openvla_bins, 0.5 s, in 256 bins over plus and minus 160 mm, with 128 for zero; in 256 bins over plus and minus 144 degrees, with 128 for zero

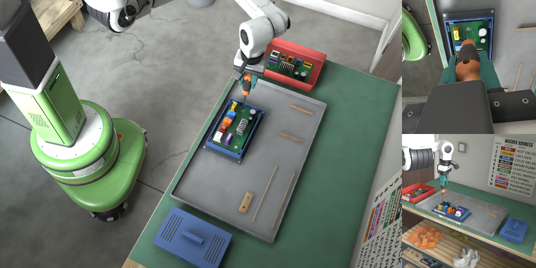R 154 -172 1238, 1 48 88, 94 29 -18, 31. Base. Camera 1187, -1 -51 -86

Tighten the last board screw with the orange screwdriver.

128 133 136 128 127 127 0 128 128 128
